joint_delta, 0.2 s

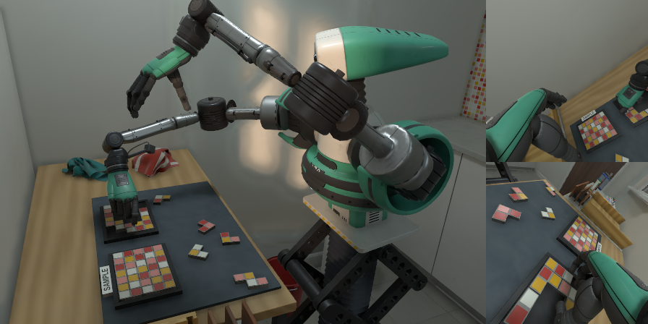R joints 87 47 -88 62 123 -77 -84, 562 -251 46, 0 -1 -100, -6 100 -1, 36, tips 15 11 112, 15 82 113, 7 44 72, -10 40 62, -22 39 56. L joints 131 5 -83 73 -94 96 -113, 490 -87 407, 0 0 -100, -100 0 0, 96, tips 15 12 123, 21 -106 124, 4 -106 125, -13 -107 122, -28 -104 102. Torso joints 257. Base. Camera 652 770 648, -36 -85 -39, -92 38 2

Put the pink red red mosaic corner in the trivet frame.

R499569493645495508510500i500500500m500500502r500500502l501500502 L499501499501500499501500 B500500500
